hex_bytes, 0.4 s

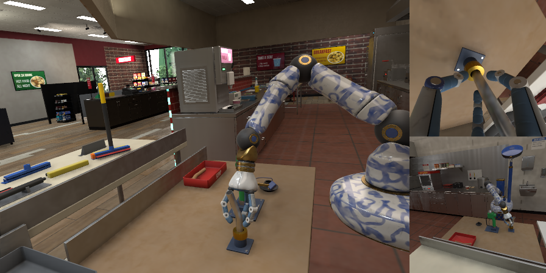R 74 442 700, -20 92 -35, -45 -40 -80, 40, tips 0 -28 147, 24 14 147, -25 15 146. Base. Camera 527, -2 24 97, 100 8 0

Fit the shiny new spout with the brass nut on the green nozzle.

802831833800800800D2480084E8007B97D28018377E3800800800800
